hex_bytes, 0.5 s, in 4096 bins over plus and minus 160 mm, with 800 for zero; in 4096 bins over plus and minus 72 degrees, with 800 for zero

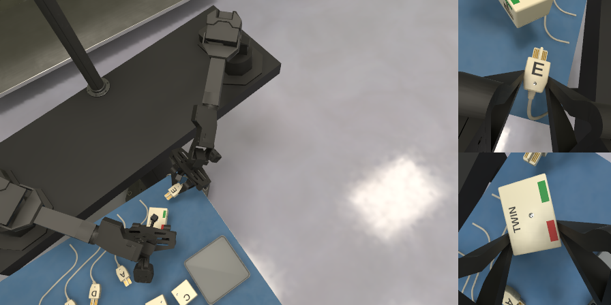R -242 1056 233, 1 90 44, 100 2 -6, 54. L -184 1066 366, -46 81 -37, -65 -2 76, 29. Camera 1127, -2 91 41, 100 2 0

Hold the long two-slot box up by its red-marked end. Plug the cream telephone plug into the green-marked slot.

9A86787EA94481254254A90287068174980B8F9B6E
